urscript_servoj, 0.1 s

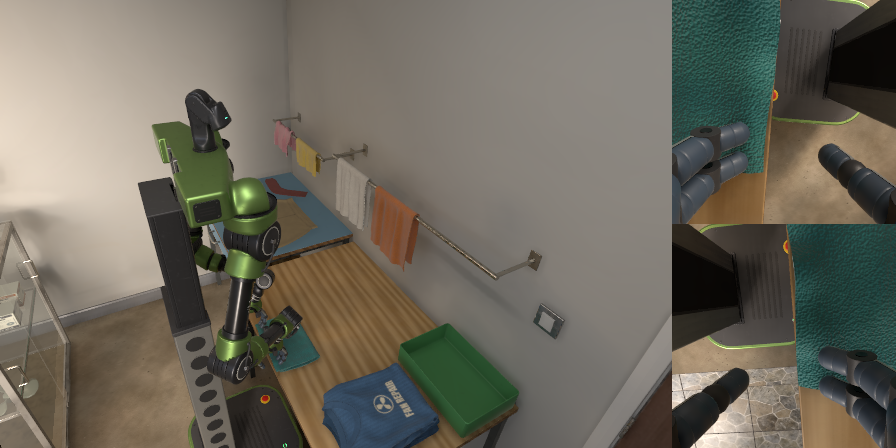R joints -37 -31 106 28 -107 35, 131 -106 49, -3 9 -100, 100 1 -3, 49, tips 0 -34 145, 12 33 147, -12 32 147. L joints -37 -31 106 28 -106 35, 129 107 48, -3 -9 -100, -100 0 3, 49, tips 0 33 146, 12 -33 146, -12 -33 146. Torso joints 773. Base. Camera -160 -1107 1349, 41 73 -54, 88 -48 3
servoj([-0.6377, -0.5395, 1.8467, 0.4856, -1.8614, 0.6046]) # right
rq_move(156) # right
set_thumb([0.000, -0.034, 0.145]) # right
set_index([0.012, 0.033, 0.147]) # right
set_middle([-0.012, 0.032, 0.147]) # right
servoj([-0.6400, -0.5435, 1.8468, 0.4919, -1.8545, 0.6171]) # left
rq_move(155) # left
set_thumb([0.000, 0.033, 0.146]) # left
set_index([0.012, -0.033, 0.146]) # left
set_middle([-0.012, -0.033, 0.146]) # left
set_torso([0.773])
set_base([0.000, 0.000, 0.0000])

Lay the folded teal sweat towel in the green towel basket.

servoj([-0.6478, -0.5535, 1.8629, 0.4395, -1.7822, 0.6000]) # right
rq_move(154) # right
set_thumb([0.000, -0.035, 0.145]) # right
set_middle([-0.012, 0.033, 0.147]) # right
servoj([-0.6559, -0.5535, 1.8645, 0.4401, -1.7850, 0.6159]) # left
set_thumb([0.000, 0.034, 0.146]) # left
set_base([0.000, 0.000, 0.0001])
